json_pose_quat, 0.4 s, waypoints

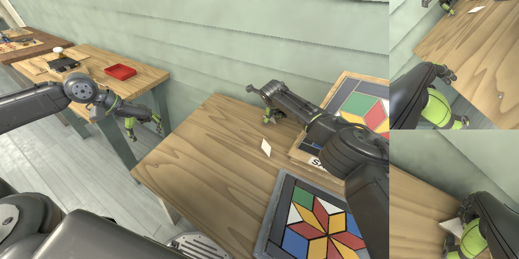R 694 -147 -4, -7 -12 -99, 84 -54 1, 25, tips 18 19 106, 17 74 107, 6 44 75, -10 40 66, -21 39 59. L 361 299 91, -8 -9 -99, -75 66 0, 72, tips 15 -4 124, 24 -90 125, 6 -90 125, -9 -41 66, -22 -40 60. Base. Camera 96 29 476, 64 22 -73, 33 -94 0
{"right": {"position": [0.694, -0.147, -0.004], "rotation": [0.037, 0.874, 0.480, -0.060], "gripper": 0.025, "thumb": [0.018, 0.019, 0.106], "index": [0.017, 0.074, 0.107], "middle": [0.006, 0.044, 0.075], "ring": [-0.010, 0.040, 0.066], "little": [-0.021, 0.039, 0.059]}, "left": {"position": [0.361, 0.299, 0.091], "rotation": [0.055, 0.414, -0.908, 0.024], "gripper": 0.072, "thumb": [0.015, -0.004, 0.124], "index": [0.024, -0.090, 0.125], "middle": [0.006, -0.090, 0.125], "ring": [-0.009, -0.041, 0.066], "little": [-0.022, -0.040, 0.060]}, "base": [0.000, 0.000, 0.000]}

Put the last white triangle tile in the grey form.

{"right": {"position": [0.694, -0.146, 0.000], "rotation": [0.038, 0.872, 0.484, -0.061], "gripper": 0.019, "thumb": [0.017, 0.023, 0.106], "index": [0.018, 0.069, 0.107]}, "left": {"position": [0.361, 0.298, 0.091], "index": [0.023, -0.090, 0.125], "little": [-0.021, -0.040, 0.060]}}
